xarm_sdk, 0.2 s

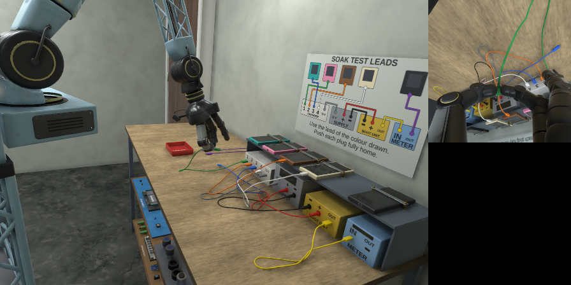R 524 -229 172, 25 -27 -93, 87 48 10, 4, tips 0 -17 158, 30 95 176, 0 11 161, -30 95 176. Base. Camera -140 -821 489, 71 63 -32, 68 -73 7
arm.set_servo_cartesian([523.6, -229.4, 171.9, 174.0, 20.6, 116.5])
arm.set_gripper_position(23)
arm.move_thumb(0.0, -16.5, 158.4)
arm.move_index(30.3, 94.6, 176.1)
arm.move_middle(0.0, 10.9, 160.6)
arm.move_ring(-30.3, 94.7, 175.8)
base.move(0.0, 0.0, 0.0)

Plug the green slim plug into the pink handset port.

arm.set_servo_cartesian([540.1, -238.1, 181.8, 174.0, 20.6, 124.5])
arm.set_gripper_position(0)
arm.move_thumb(0.0, -4.6, 151.1)
arm.move_index(30.3, 95.2, 176.2)
arm.move_middle(0.0, -8.1, 148.6)
base.move(0.1, 0.0, 0.0)
